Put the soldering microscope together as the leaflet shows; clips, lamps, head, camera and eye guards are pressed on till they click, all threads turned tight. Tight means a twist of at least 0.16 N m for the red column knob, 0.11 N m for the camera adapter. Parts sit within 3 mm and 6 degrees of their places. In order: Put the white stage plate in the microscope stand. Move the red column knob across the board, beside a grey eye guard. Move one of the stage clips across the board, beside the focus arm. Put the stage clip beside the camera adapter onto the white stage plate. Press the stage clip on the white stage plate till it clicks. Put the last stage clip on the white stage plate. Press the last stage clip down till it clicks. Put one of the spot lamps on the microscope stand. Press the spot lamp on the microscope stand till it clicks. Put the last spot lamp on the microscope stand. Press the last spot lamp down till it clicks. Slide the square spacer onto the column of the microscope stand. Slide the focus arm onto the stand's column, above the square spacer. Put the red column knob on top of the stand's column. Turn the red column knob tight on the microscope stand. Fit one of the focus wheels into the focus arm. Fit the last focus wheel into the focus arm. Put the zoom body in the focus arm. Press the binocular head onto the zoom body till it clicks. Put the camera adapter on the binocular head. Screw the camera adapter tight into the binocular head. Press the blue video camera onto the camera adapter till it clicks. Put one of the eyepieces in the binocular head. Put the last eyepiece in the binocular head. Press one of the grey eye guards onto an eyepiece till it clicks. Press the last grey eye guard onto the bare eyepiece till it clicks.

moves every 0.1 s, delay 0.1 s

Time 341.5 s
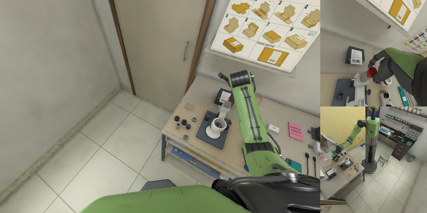C555 R599640363501600499585499553008t500531625i530562626m507544570r490541562e585616280

Rt513508497i491493496
Rt514509497i491492497
Rt514511497i492491497
Rt513512497i494490497
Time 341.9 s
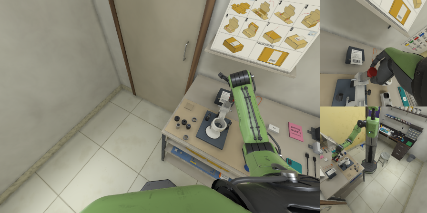C555 R599640363501600499585500553015t508526624i521567626m507544570r490541562e585616279

hold
Rt504500499i497501500
Rt502497499i498504500
Rt501496500i499505500
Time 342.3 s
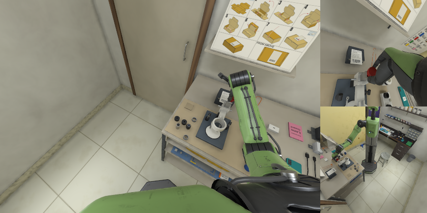C555 R599640363501600499585500553018t516524624i515569626m507544570r490541562e585616279

Rt495498500i504503500
Rt487501500i512499500
R500501500t482506500i518494500
Rt483509500i516492500
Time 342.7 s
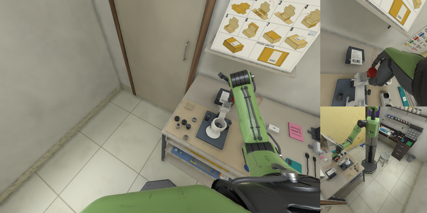C555 R599640363501600499585500553020t505523624i526571626m507544570r490541562e585615280

Rt492510500i507491499
Rt502512499i498489498
Rt509513499i493487497
Rt512508500i494491498
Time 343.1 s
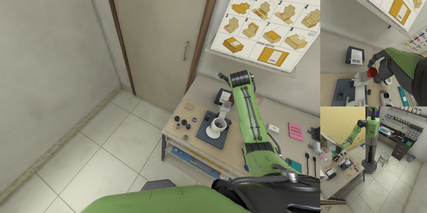C555 R599640363501600499585500553004t498533624i532561625m507544570r490541562e585616280

hold
Rt511506500i494493498
Rt511507499i493493497
Rt512507498i492493497
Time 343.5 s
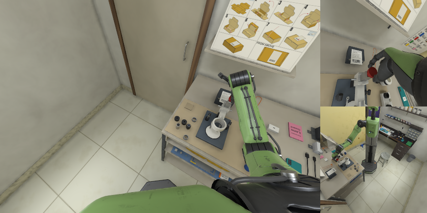C555 R599640363501600499585500553008t501530625i529563626m507544570r490541562e585616280

Rt513508498i492492497
Rt514509497i493492497
Rt513510497i494491497
Rt512512497i495490497
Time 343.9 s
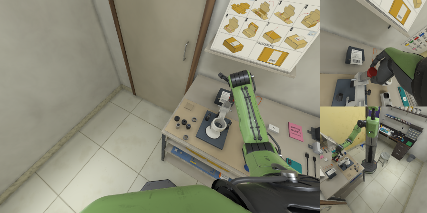C555 R599640363501600499585500553014t507526624i522567626m507544570r490541562e584616280

Rt504500500i496501500
Rt502498500i498504500
Rt501496500i500505500
Rt498497500i503503500
